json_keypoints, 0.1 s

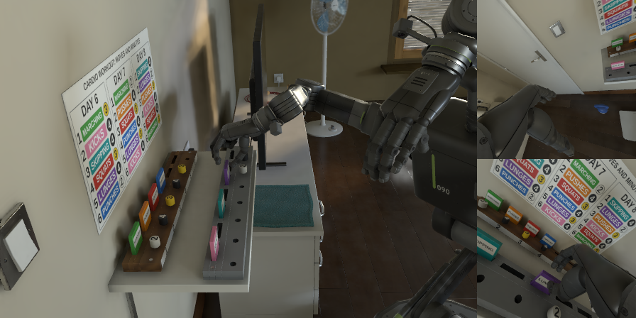R 515 -440 944, 28 -20 -94, 77 -54 35, 26, tips 15 27 124, 24 67 125, 6 67 125, -10 40 66, -21 39 59. L 509 112 1179, 0 0 -100, -100 0 0, 96, tips 15 12 123, 21 -106 124, 4 -106 125, -13 -107 122, -28 -104 102. Base. Camera 1011 503 1501, -44 -77 -46, -85 52 -7
{"right": {"points": [480.6, -416.7, 1056.4, 497.3, -428.1, 935.9, 532.2, -452.7, 951.7], "thumb": [15.2, 26.7, 123.9], "index": [23.5, 67.1, 125.3], "middle": [6.5, 67.4, 125.1], "ring": [-10.0, 40.0, 66.0], "little": [-20.9, 39.5, 59.3]}, "left": {"points": [508.8, 112.1, 1298.8, 450.5, 112.2, 1179.0, 566.5, 112.3, 1178.7], "thumb": [15.0, 12.0, 123.1], "index": [21.1, -105.6, 124.2], "middle": [4.0, -106.2, 125.3], "ring": [-12.5, -106.9, 121.5], "little": [-28.1, -104.4, 102.2]}, "base": [0.0, 0.0, 0.000]}

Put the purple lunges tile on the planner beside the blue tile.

{"right": {"points": [480.5, -416.8, 1044.3, 497.4, -428.4, 924.0, 531.6, -452.8, 939.4], "thumb": [15.3, 28.6, 123.9], "index": [23.6, 65.2, 125.3], "middle": [6.5, 64.9, 125.1], "ring": [-10.1, 40.0, 66.4], "little": [-21.0, 39.6, 58.4]}, "left": {"points": [508.8, 112.1, 1298.8, 450.6, 112.1, 1178.9, 566.6, 112.2, 1178.7]}, "base": [-0.2, -0.2, 0.000]}
